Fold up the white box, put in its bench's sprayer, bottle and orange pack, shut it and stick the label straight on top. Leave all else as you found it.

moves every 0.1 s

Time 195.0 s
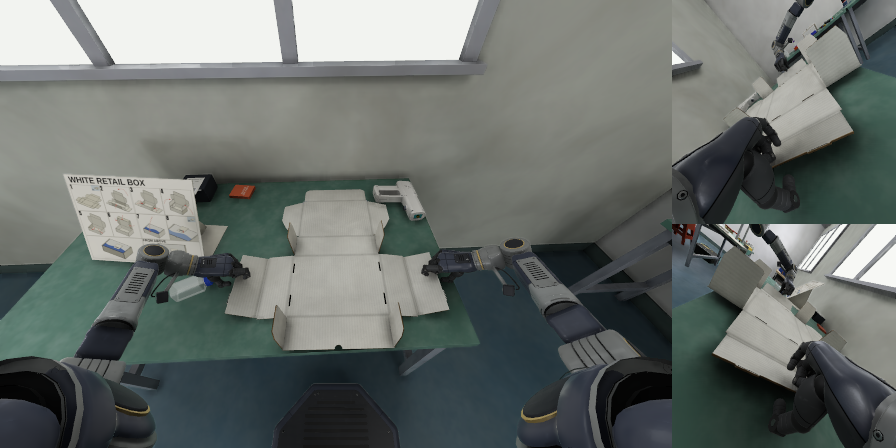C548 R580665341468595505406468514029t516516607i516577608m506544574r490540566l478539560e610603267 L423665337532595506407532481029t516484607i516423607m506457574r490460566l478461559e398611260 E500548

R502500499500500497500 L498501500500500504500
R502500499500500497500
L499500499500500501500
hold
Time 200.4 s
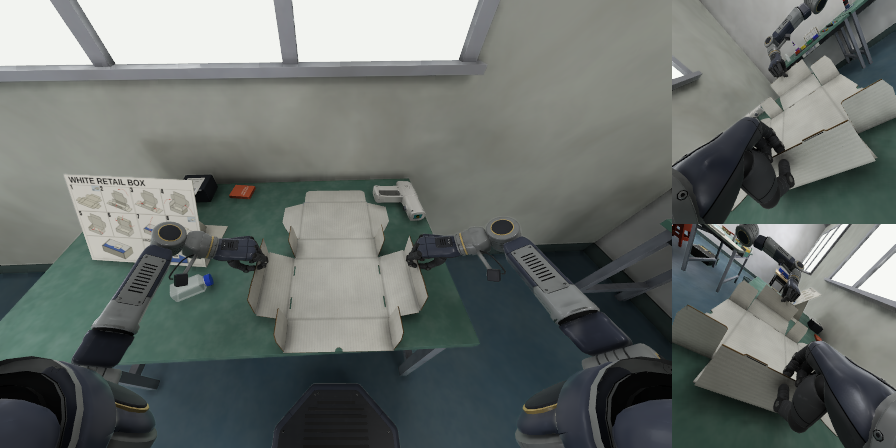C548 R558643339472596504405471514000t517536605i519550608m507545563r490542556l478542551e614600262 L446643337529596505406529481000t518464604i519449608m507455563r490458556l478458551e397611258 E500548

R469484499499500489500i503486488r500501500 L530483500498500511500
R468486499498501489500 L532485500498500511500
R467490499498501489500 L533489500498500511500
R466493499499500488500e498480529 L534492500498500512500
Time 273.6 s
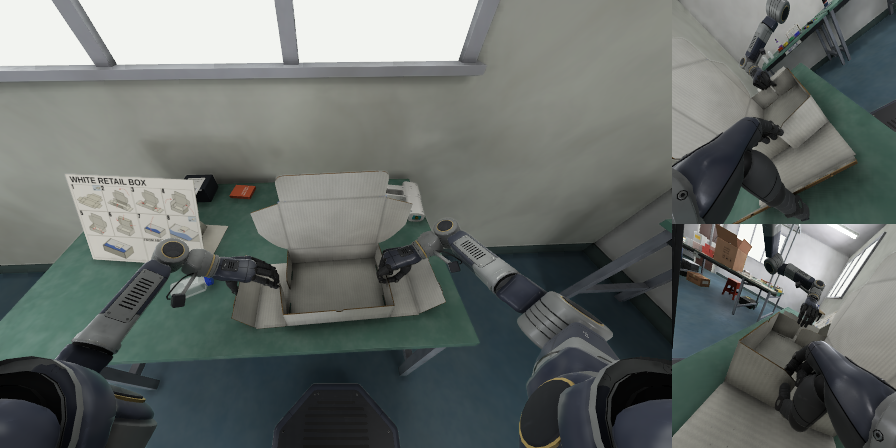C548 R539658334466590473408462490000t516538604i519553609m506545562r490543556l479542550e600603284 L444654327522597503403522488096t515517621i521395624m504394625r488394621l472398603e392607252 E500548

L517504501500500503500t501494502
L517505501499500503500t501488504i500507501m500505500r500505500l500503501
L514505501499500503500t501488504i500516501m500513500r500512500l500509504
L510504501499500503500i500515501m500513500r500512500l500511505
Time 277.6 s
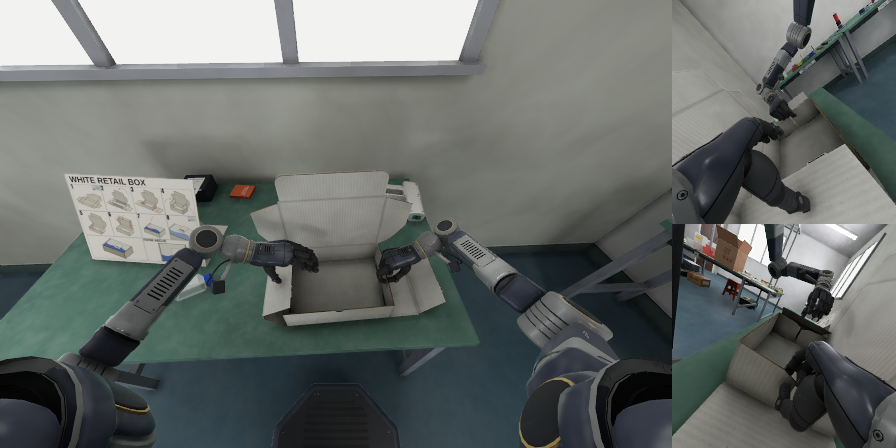C548 R539658334466590473408462490000t516538604i519553609m506545562r490543556l479542550e600603284 L474638329537593504408537489096t518509623i521394624m504394626r487393622l472396602e395609261 E500548

L498495499500500498500
L480490498501500497500
L471489498
L471490498500500498500e492493489
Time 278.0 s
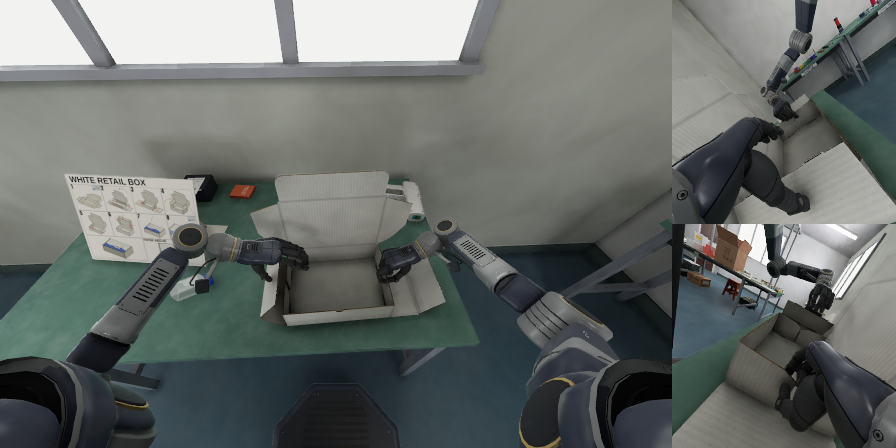C548 R539658334466590473408462490000t516538604i519553609m506545562r490543556l479542550e600603284 L466634329540592505409540490096t519509623i521394624m504394626r487393622l472396602e394609257 E500548

L472488498
L473486498t499500501
L474485498499500501500t497502501
L472487498499500502500t497503500
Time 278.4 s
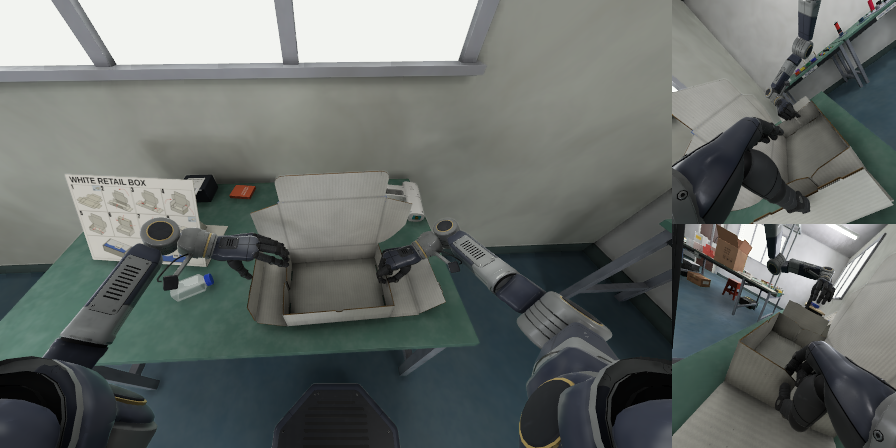C548 R539658334466590473408462490000t516538604i519553609m506545562r490543556l479542550e600603284 L453628328540592504409540489096t517510624i521394624m504394626r487393622l472396602e391605254 E500548

L464489498500500503500e488486494
L457492498500500505500e486483494
L453494498499500506500t499501500e487482495
L452495498499500505500e489483497
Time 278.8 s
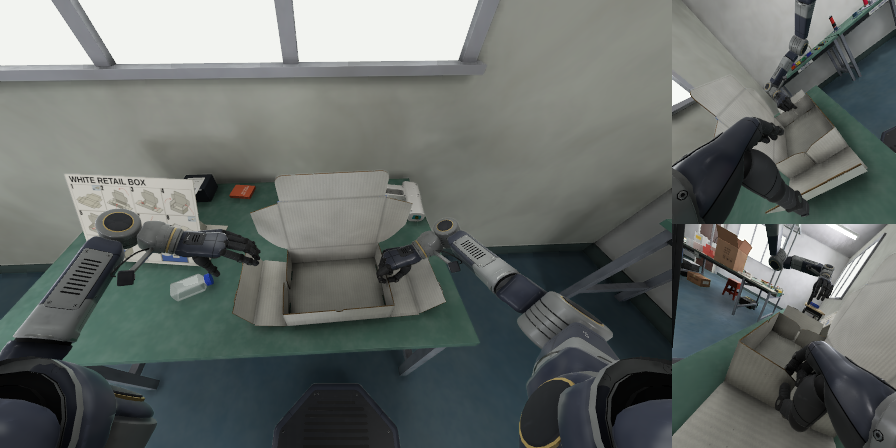C548 R539658334466590473408462490000t516538604i519553609m506545562r490543556l479542550e600603284 L434624327534594504407534489096t515512623i521394624m504394626r487393622l472396602e385598251 E500548

L453500499499500504500e492486497
L457506498e495491498
L472517498500500499500e501502498
L488525498500500496500e506511498
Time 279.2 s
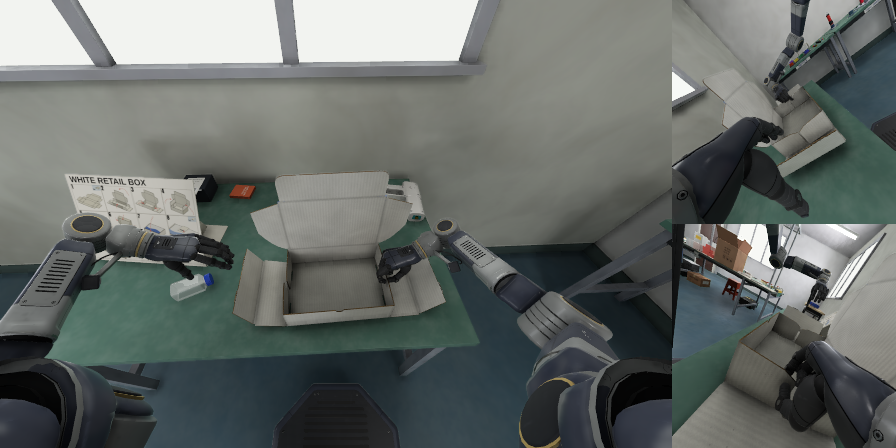C548 R539658334466590473408462490000t516538604i519553609m506545562r490543556l479542550e600603284 L418629326534594504407534489096t515512623i521394624m504394626r487393622l472396602e384595250 E500548

L497521498500500496500e506510499
L500512499500500497500
L501506500
hold
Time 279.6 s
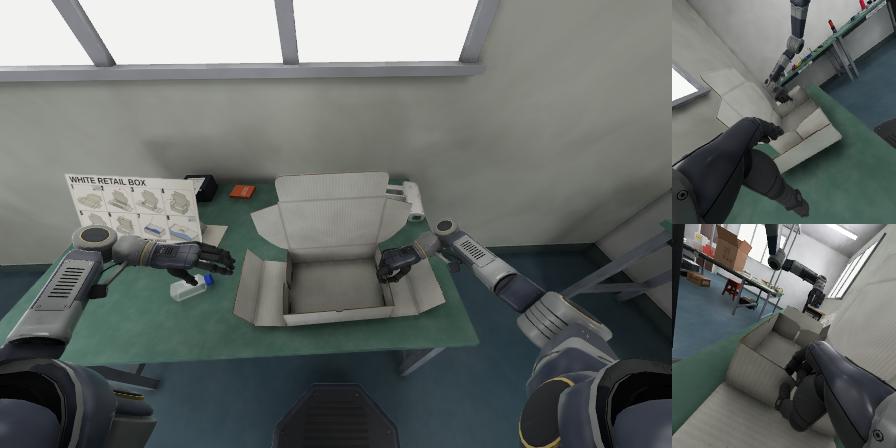C548 R539658334466590473408462490000t516538604i519553609m506545562r490543556l479542550e600603284 L417634325537593504408538489096t515512623i521394624m504394626r487393622l472396602e386599250 E500548

hold
hold
hold
L500499500
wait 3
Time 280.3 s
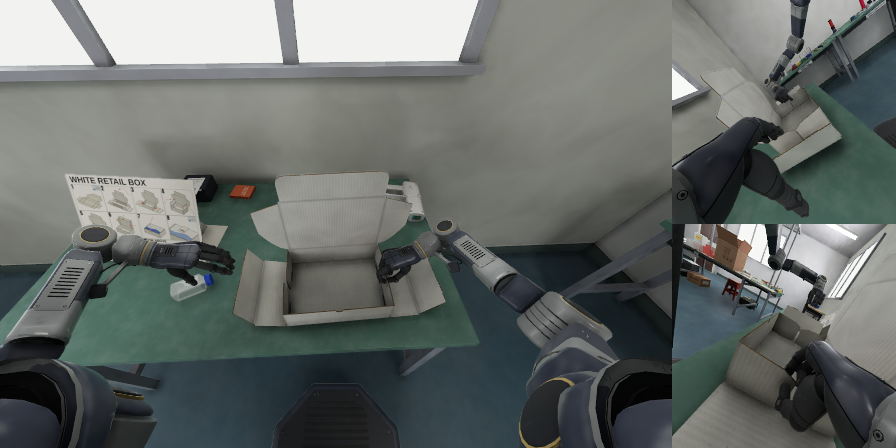C548 R539658334466590473408462490000t516538604i519553609m506545562r490543556l479542550e600603284 L417634325537593504408537489096t515512623i521394624m504394626r487393622l472396602e386599250 E500548

L503508500501500497500t500490501i500508501m500508499r500509500l500506503
L505518500501500493500t500486501i500512501m500511499r500512500l500509505
L506522499501500492500t500486501i500513500m500512500r500511500
L505521499501500492500i500510500m500512501r500511500l500506503
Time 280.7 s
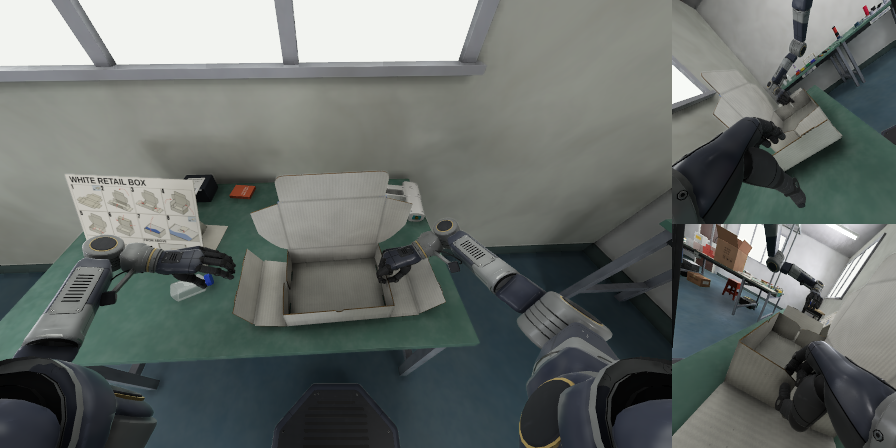C548 R539658334466590473408462490000t516538604i519553609m506545562r490543556l479542550e600603284 L419640325545589505411545489079t515500626i521407625m504405625r487404622l472404607e389603250 E500548

L505521499501500492500i500505500m500506501r500504500l500507503e507510504
L505521500501500492500t500497498i500503500m500505500r500504500l500503501e507508505
L505521500501500492500t500496500i500506500m500504499r500503500l500503501
L506521499501500492500t500498500i500501500m500502500r500502500
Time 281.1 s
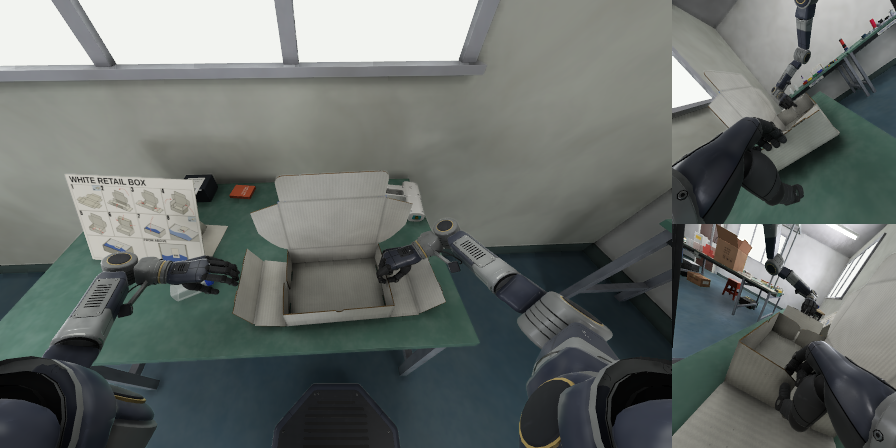C548 R539658334466590473408462490000t516538604i519553609m506545562r490543556l479542550e600603284 L421649325556583507418556490065t515494624i521414625m504413625r487411622l473411609e392607253 E500548

L506521499501500493500r500502500
L507518500501500493500m500499500
L514504501501500495500
L522489502
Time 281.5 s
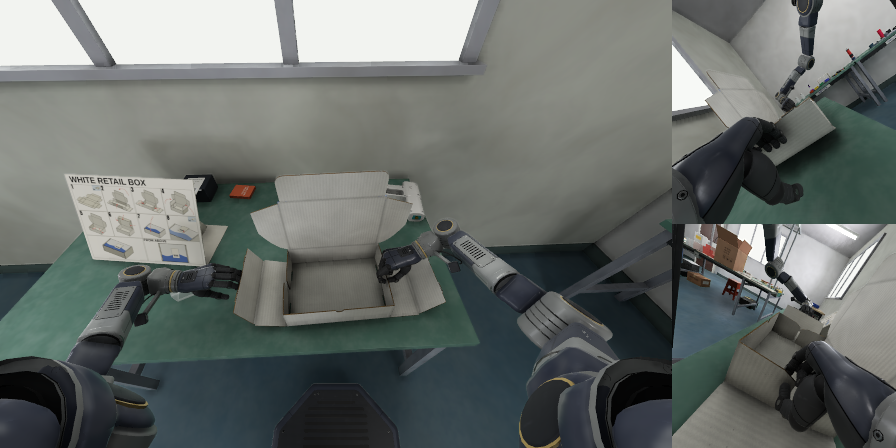C548 R539658334466590473408462490000t516538604i519553609m506545562r490543556l479542550e600603284 L426655325564576508425565491065t515494624i521413625m504414625r487413622l473412610e397611255 E500548

L527481502e502504488
L527481502500500500500e501503489
L527481502500500499500e503505492
L528482502e505506494
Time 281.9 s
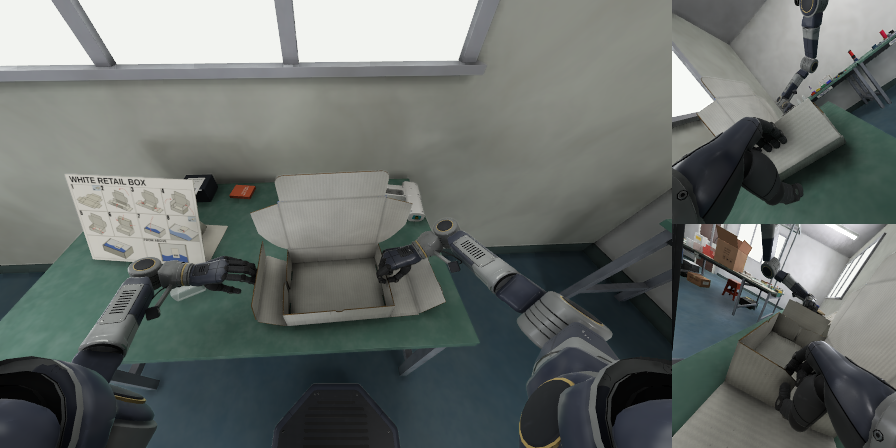C548 R539658334466590473408462490000t517538604i519553609m506545562r490543556l479542550e600603284 L437647326565576508425565491065t515494624i521414625m504413625r487413622l473412610e398613251 E500548

L529487502500500499500e507506496
L531492502500500498500i501499500e508507498
L532495503e509508499
L532497503e509508500
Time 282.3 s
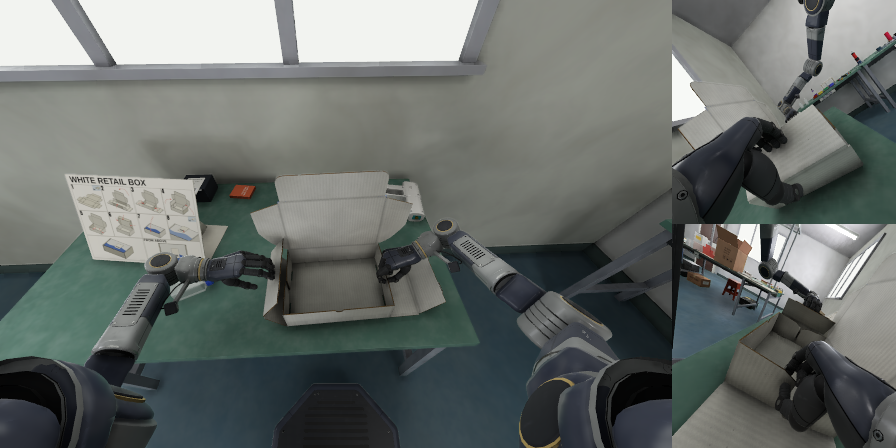C548 R539658334466590473408462490000t516538604i519553609m506545562r490543556l479542550e600603284 L451643327566575508426566491065t515494624i521414625m504413625r487413622l473412610e401616250 E500548

L532500503i500498500e509507501
L532504503500500501500e508506502
L531507502500500506500e505504503
L528510502499500510500i500501500e501501504
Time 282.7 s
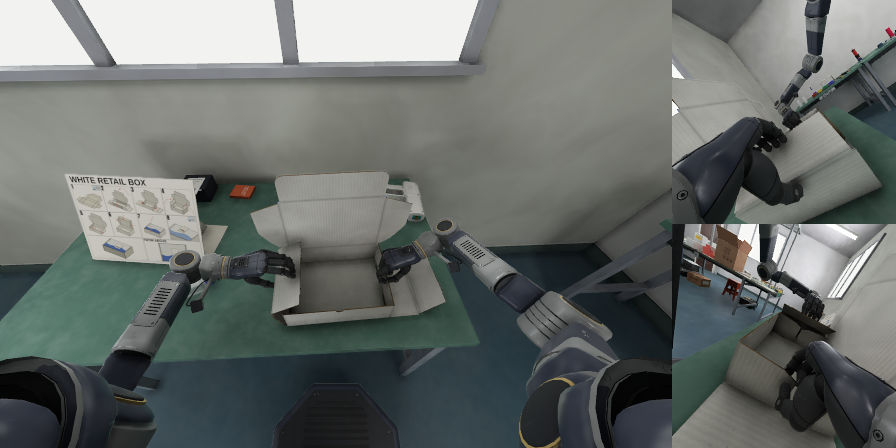C548 R539658334466590473408462490000t516538604i519553609m506545562r490543556l479542550e600603284 L464644328563577508423563491067t515494624i521412625m504413625r487413622l473412610e404619251 E500548

L519511502498500514500t500499500e495496506
L510511501498500517500i500503500m500503500r500502500l500501500e491491508
L505510501499500515500t500492500i500504500m500503500r500505500l500504500e491491507
L503510500499500512500m500502500l500503499e492492507
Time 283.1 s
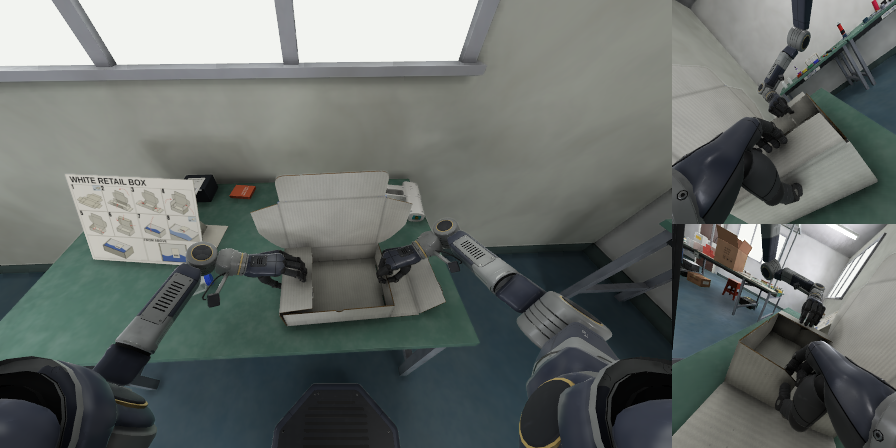C548 R539658334466590473408462490000t516538604i519553609m506545562r490543556l479542550e600603284 L469648329544590506411545490063t515492624i521415625m504413625r487415622l473416611e400615254 E500548

L502509500498500512500t500492500i500503500m500503500r500505500l499501499
L503510501498500512500
L502511501497500509500
L501512501496501507500t501495500i500503500
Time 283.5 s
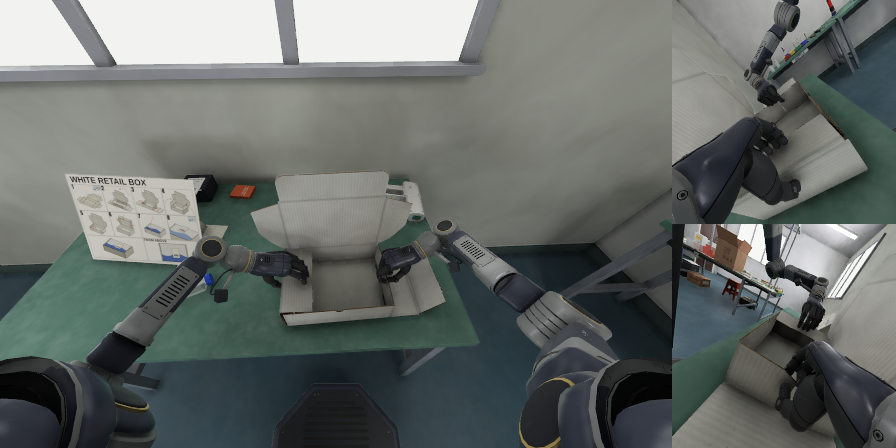C548 R539658334466590473408462490000t516538604i519553609m506545562r490543556l479542550e600603285 L469650329529596503405529488057t515487624i521416625m504414625r487419622l472417610e397611259 E500548

L501514501496501507500t501497501i499502500
L500512501496501506500
L499511501496501504500t500494500i500504500m500504500r500503500l500504499
L498509501496500502500r500501500
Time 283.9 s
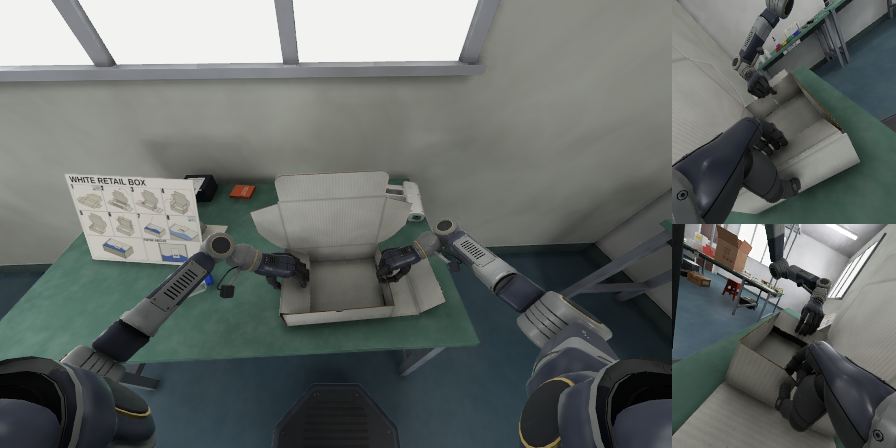C548 R539658334466590473408462490000t516538604i519553609m506545562r490543556l479542550e600603284 L468654329520598497403520489051t515485624i521420625m504417625r487421622l472419610e397609264 E500548

L498508501496500501500t500494499i500503500m500504500r500501500l500504500
L497509501496501501500t500495500i500503500m500504500r500502500l500503500
L497509500496501501500t500496500i500503500
L496509500496501501500t500496500i500504500m500504500r500502500l500502500
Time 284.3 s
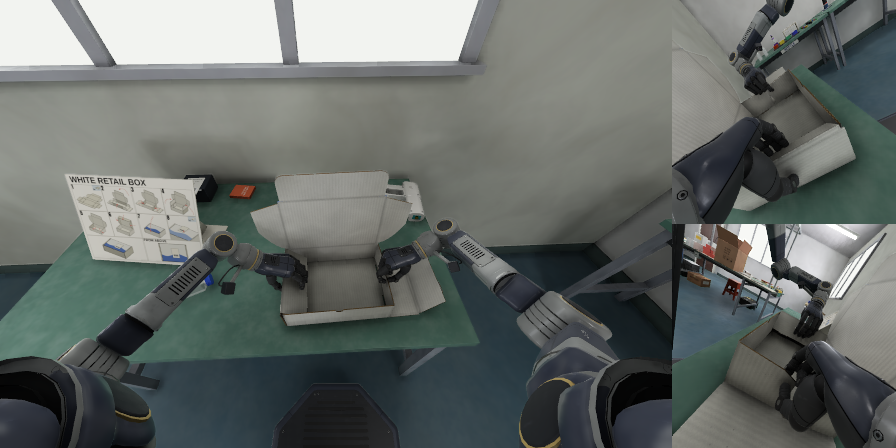C548 R539658334466590473408462490000t516538604i519553609m506545562r490543556l479542550e600603284 L467656329519598492402518488043t515480624i521423625m504421625r488423622l472424609e397609266 E500548

L496509501496501501500t499496500i500504500m500504500r500502500l500502500
L495509501495500501500i500504500l500502500
L493509500494500499500m500503500r500502500l500502500
L492510500494501498500
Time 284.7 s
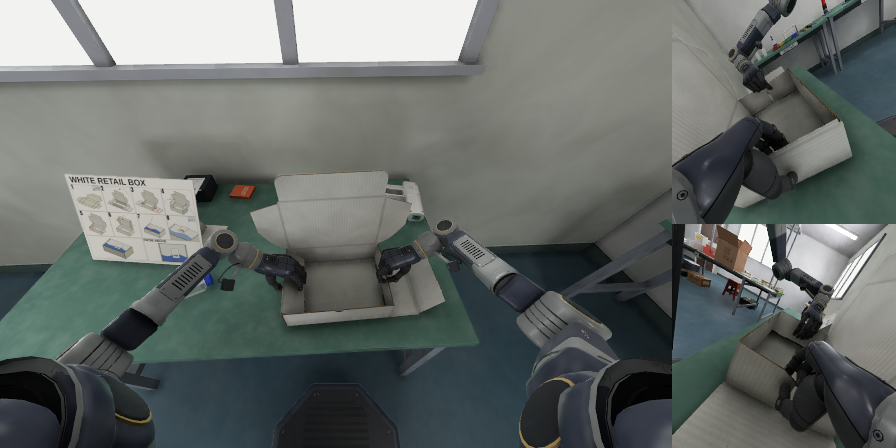C548 R538658334466590473408462490000t516538604i519553609m506545562r490543556l479542550e600603284 L466658329520597486403519488038t514476624i521425626m504423625r488424621l472426609e398609268 E500548

L492511498494501500500t501496499i500505499m500504499r500500501l500503500
L493510496494502502500t501495499i500505499m500504499r500500501
L495509496495504505500t501494499i500505499m500504500l500501500
L497507497497506507500t501495499i500506499m500504500r500501500l501501500
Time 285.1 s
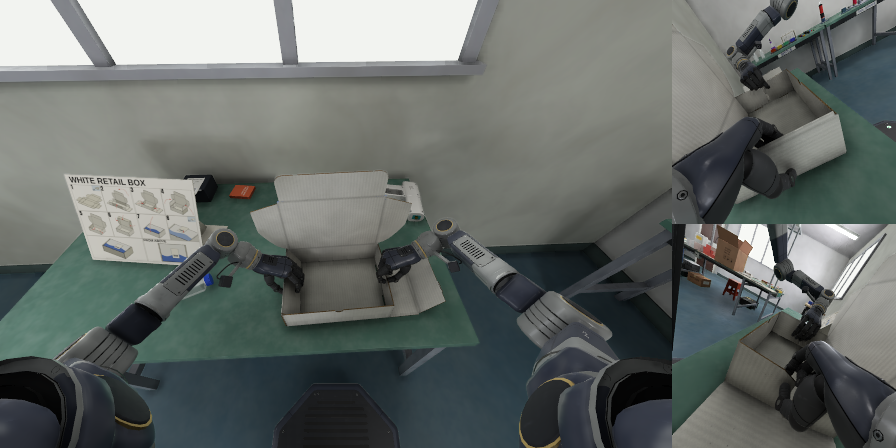C548 R538658334466590473408462490000t516538604i519553609m506545562r490543556l479542550e600603284 L464660328519596479402518490031t515472623i521426625m504425625r488424621l472427609e398608271 E500548

L497507496498507507500t501496499m500504500r500501500l501501500e499490515
L496507496498507507500t500496499i500507499m500504500r500502500
L496506496498505506500t500496499
Lt500496499i500507499m501504500r500502500l500501500
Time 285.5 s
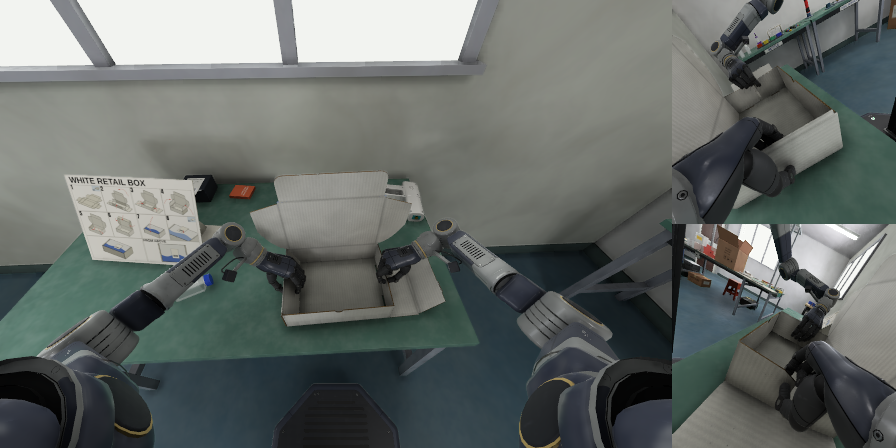C548 R538658333466590473408462489000t516538604i519553609m506545562r490543556l479542550e600603284 L464660328511597478401511497026t516468622i521427625m503427624r488426621l473428609e398604276 E500548

R501504499 Lt500495499i500508499r500502500
R501502499t502512494i503484489 Lt500495499i500509499m501504500
R500501499t501504498i501494497l500500501 L495506496t501494498r500502500l500501500
Rt500499500i500501500l500500499 Lt501493498i500509499m501504500r500502500
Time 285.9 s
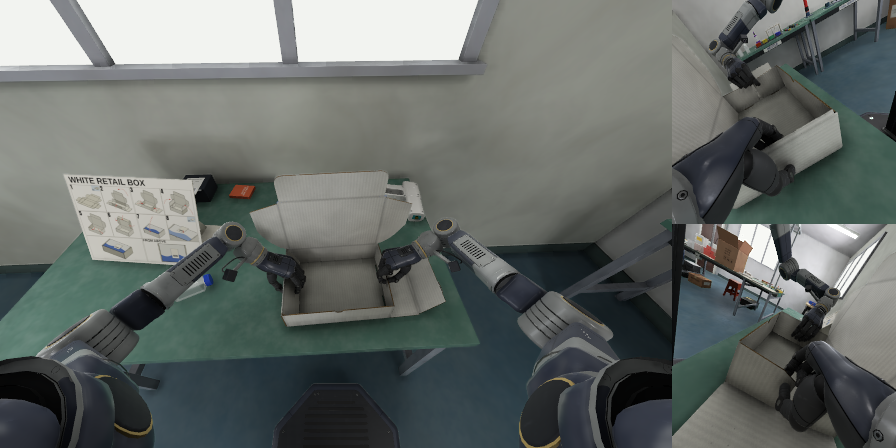C548 R538657333466590472408462490000t516537605i519553610m506545562r490543556l479542550e600603283 L464660328510597477401510498024t516467622i520428625m504427624r488427621l473429609e398604275 E500548

Rt500498500i500502500l500500499 Lt500492497i500510498r500502500
Rt501497501i500503499l500499500 Lt500491497m500505500r500503499l500501500
Rt501496501i500504499l500500501 Lt500491497i500511498
Rt500491502i498511499m500499505r500498503l500499502 Lt501490497
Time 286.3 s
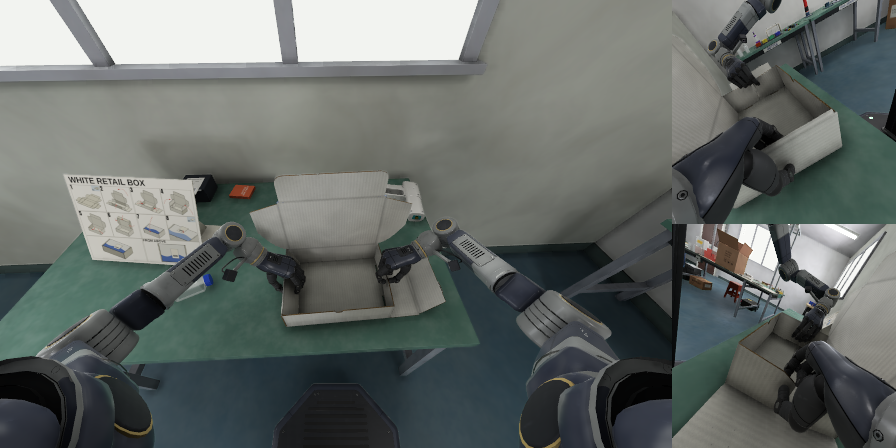C548 R538657333466589470408462490002t517534605i519556609m506545562r490543556l479542550e600602284 L464661328510597477401510498023t516466622i520428625m503428624r487428621l473430609e398604275 E500548

Rt500494502i498509499m500498507r500497504l500498506 Lt501489497i501512498l500501500
Rt501498500i499506499m500499508r500498507l500496508 Lt501488496m501505500
Rm500500506l499498510 Lt501487495i500513497
R499501499t500497499i500504499m500500504r500500504l499500508 Lt501486494m501506499
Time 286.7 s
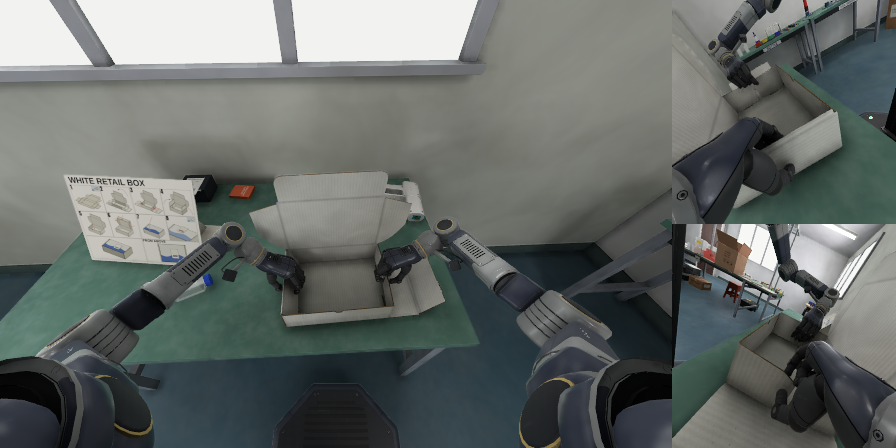C548 R539657333466589470408462490010t517529606i518565608m506543571r490540563l479538557e599602284 L464661328510597477401510498022t516465622i521429625m503429624r487428621l473430609e398604275 E500548

R499491498t499489500i499512499m500500503l499501507e504494502 Lt501485494i500514497r500503500
R500479498t497484507i497519509r500500502l499501505 Lt501485494
R501472498500501499500t498483515i498518517l500501500 Lt501484494i500514497
R503471498503502499500t500490513i499508511l500500499 Lt501483493i500515496m501506499r500504499
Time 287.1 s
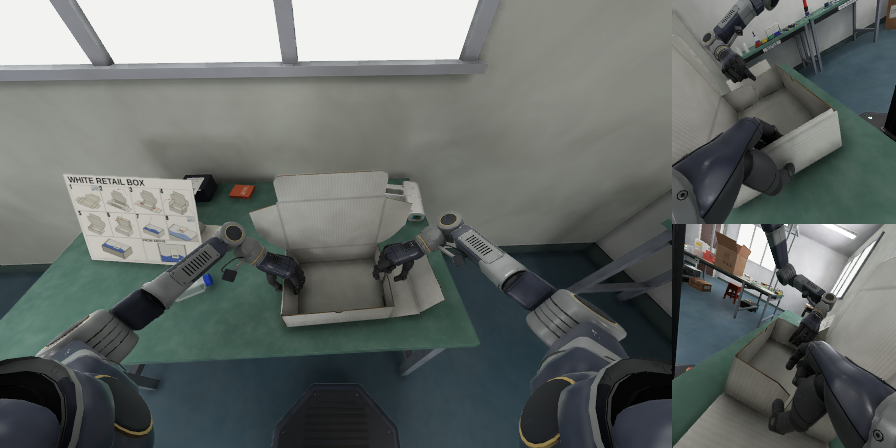C548 R539649332467589470408463491036t515514614i515585618m506543574r490540566l478539564e603600282 L464661327510597477401510498020t516465621i521429625m504429624r487429621l473430609e398604275 E500548

R508472501508504498500t500497502i500500499l500500497 Lt501479491i500519495m501510498l500501500
R514474505512506496500t500496503i500506503e519488484 Lt501478491
R522476507514507496500t501484505i500517504l501500498e520488481
R529480506513507498500t497480504i501516503e517492478
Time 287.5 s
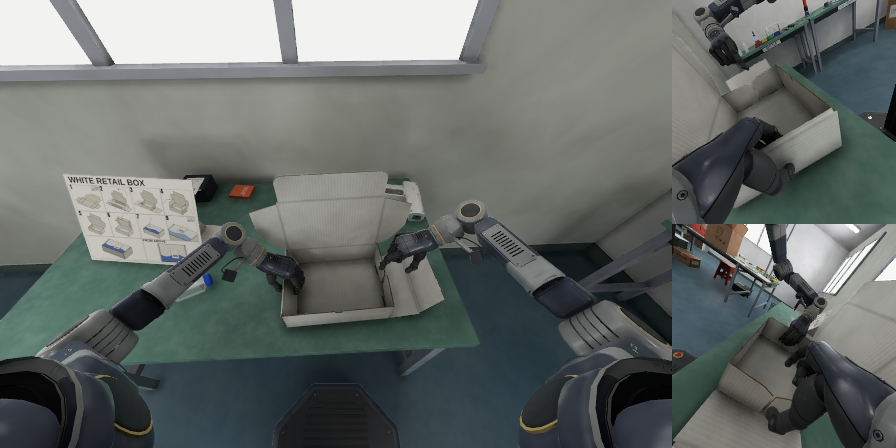C548 R546638335470594488405469493051t516504623i514595625m506543574r490540566l478539561e611595275 L464661327510597477400510498019t517464621i521431625m504431624r487430621l473431609e398604275 E500548

R537489505509505501500t501486501i501510499e511496481 Ll500502500
R545499504505502503500t499493499l500500499e506498488
R548505504502501504500e503499496
R548508503500500505500e500499502
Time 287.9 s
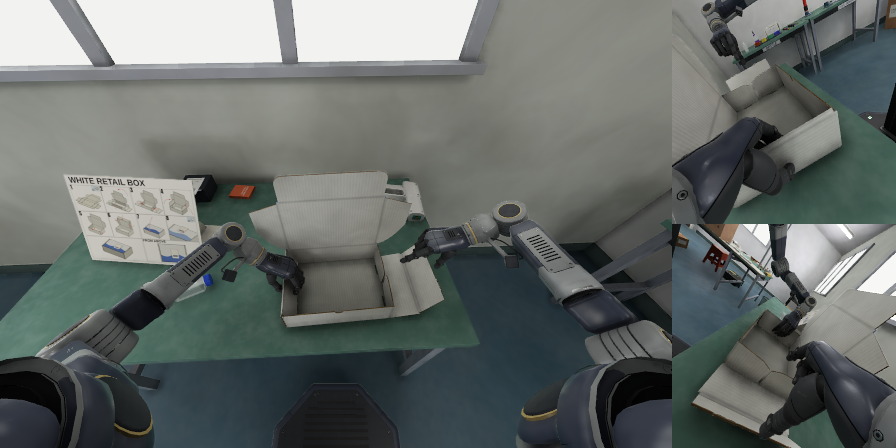C548 R565637338466594499406466495071t515489623i515605624m506543574r490540566l479539560e615594268 L464661327510597477400509498019t517464621i521431625m504431624r487430621l473433609e398604275 E500548

R547509502499500506500t500499500e499496508
R546509502499500505500
R539506502500500504500
R530505501500500503500
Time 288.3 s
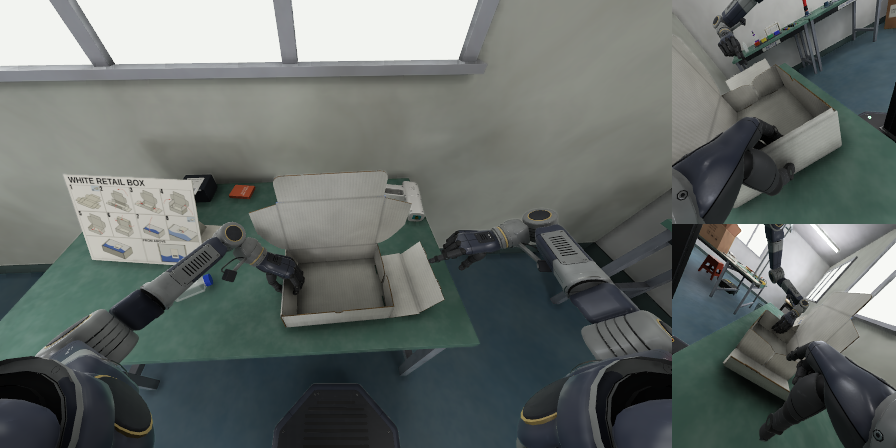C548 R584640339457590498410457495072t515488623i515605624m506543574r490540566l479539560e614592272 L464661327509597477400509498019t517464622i521431625m504431624r487431621l473433609e398604275 E500548

R520503500
R510501500499499500500
R503500500
R500500499500500500500
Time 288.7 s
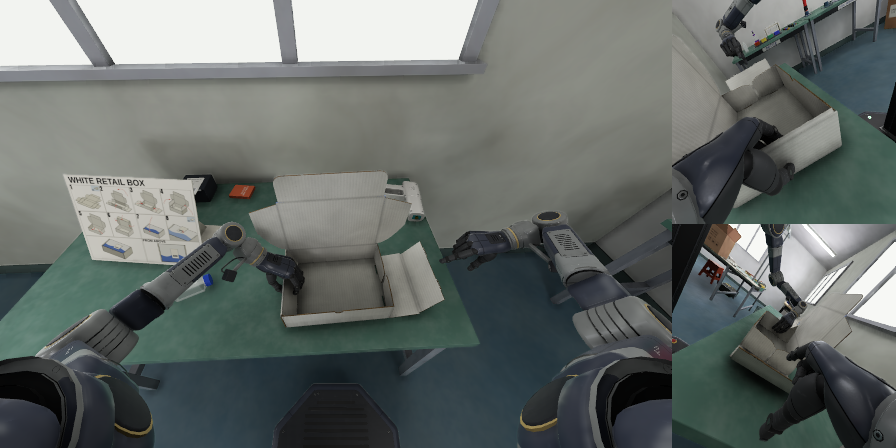C548 R591641339456590497411456495072t515488623i515605624m506543574r490540566l479539560e613591277 L464661327509597477400509498019t517464622i521431625m504431624r487431621l473433609e398604275 E500548

hold
R499499499
hold
Rm500500503
Ri502500500m499501518r500496509l501498503
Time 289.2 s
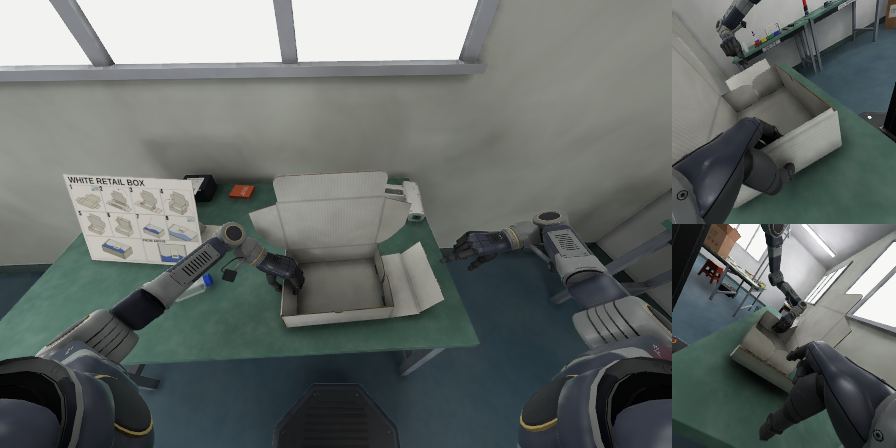C548 R591641339456590497411455495072t515488623i515605624m506543575r490540566l479539560e613591276 L464661327509597477400509498018t517464622i521431625m504431624r487431621l473433609e398604275 E500548

Ri504500500m498519540r498509538l501499522
Ri505501500m498550545r496543554l497520545
Rm499559530r496561543l491555541
Rm500543510r499552516l492559520
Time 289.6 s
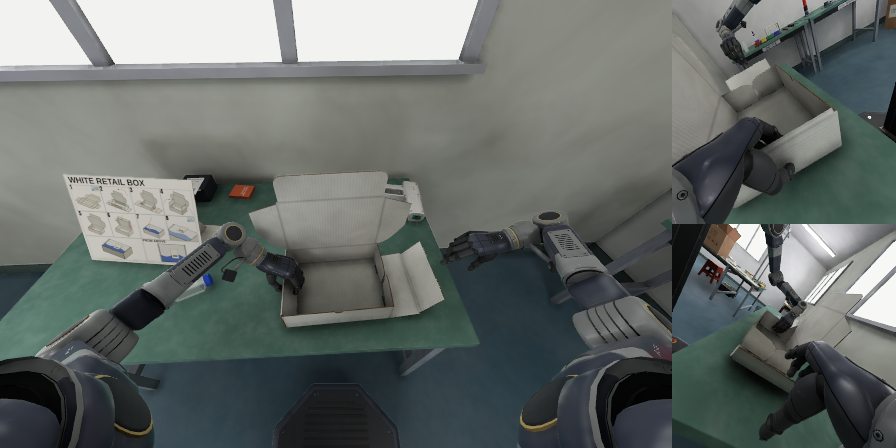C548 R591641339456590497411456495094t515488623i520606624m504587625r487576622l476560606e613591277 L464661327509597477400509498018t517464622i521431625m504431624r487431621l473433609e398604275 E500548

Rm500519500r501525501l496543497
Rm500506499r501513498l501516494
Rt500503501i500493502m500497500r500501499l501491503
R497503498500501501500t500511502i500484502m500488500r500492499l500495503
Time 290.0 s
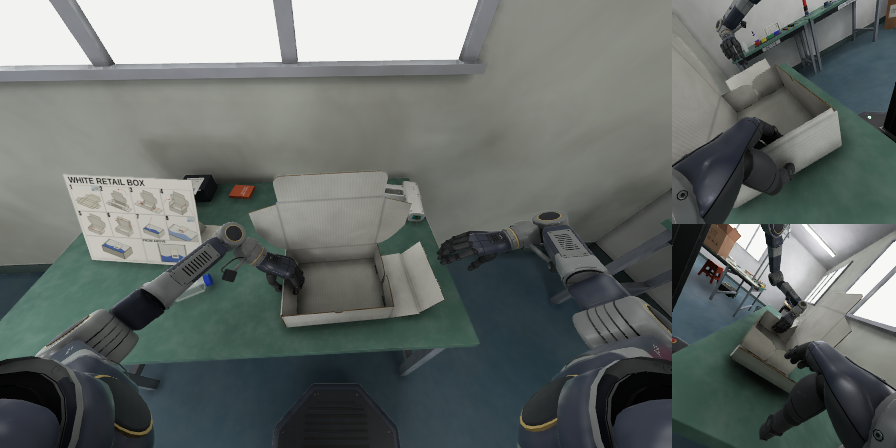C548 R591641339456590497411456495096t515489623i521605624m504605625r487604622l472598605e613591277 L464661327509597477400509498018t517464622i521431625m504431624r487431621l473433609e398604275 E500548

R496508498500503502500t500515501i500485501r500490499l500491504
R496510498501504502500t500512500i500490499m500489499r500490499l500494502
R496510498501503502500t500509499i500493499m500489500r500489500
R495510498500503502500t500504500m500495500r500495500
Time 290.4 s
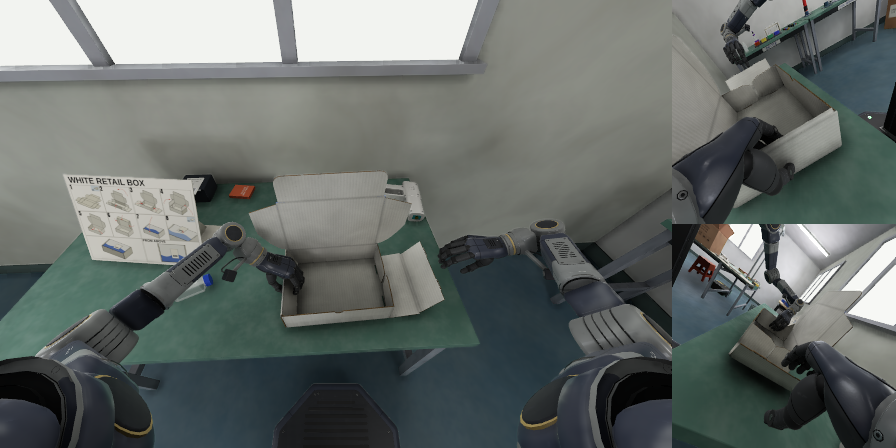C548 R589645339453588500412453499069t515504624i521587625m504589625r487589621l472588609e612594275 L464661327509597477400509498018t517464622i521431625m504431624r487431621l473433609e398604275 E500548

R495510498500503502500t500505500m500495500r500495500
R496510497500503502500t500506500i500497500m500499500r500498500e499504498
R495510497500504503500t500502500i500499500m500498500 Lt500478491r501503500l500501500
R495510498500504502500t500504500i500497500m500498500
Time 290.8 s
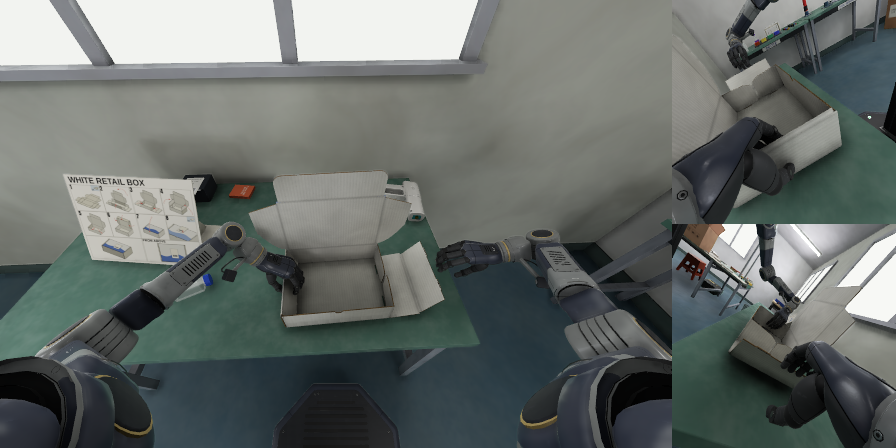C548 R587650338449586502414449504060t515510624i521584625m504586625r488585622l472587610e611597273 L464661327509597477400509498018t517464622i521431625m504431624r487431621l473433609e398604275 E500548

R496510498501503502500t500499500i500501500m500499500
R496510497501503502500
R495510498500503502500 Lm500508499r500504499l500501500
R496509498500503502500
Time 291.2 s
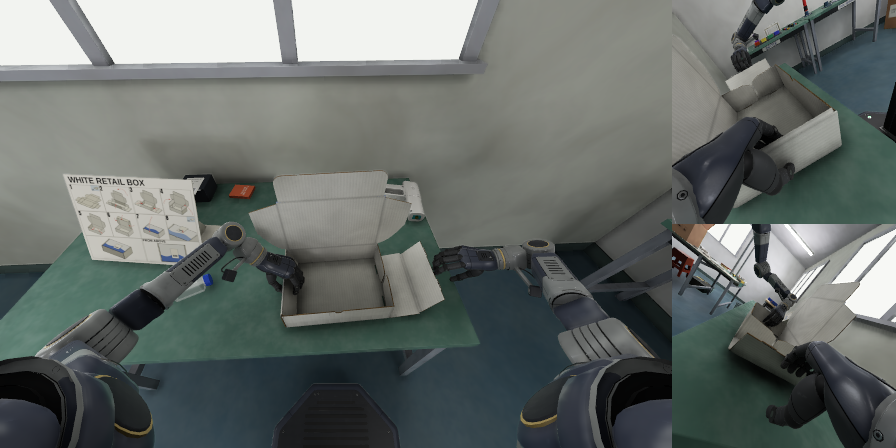C548 R586655338447584505416446508060t515510624i521584625m504584625r488585622l472587610e609600271 L464661327509597477400509498018t517464622i521431625m504431624r488431622l473434609e398604275 E500548

R495510498500504503500
R496510498500504503500
R495508497500503502500
R489498497501501501500
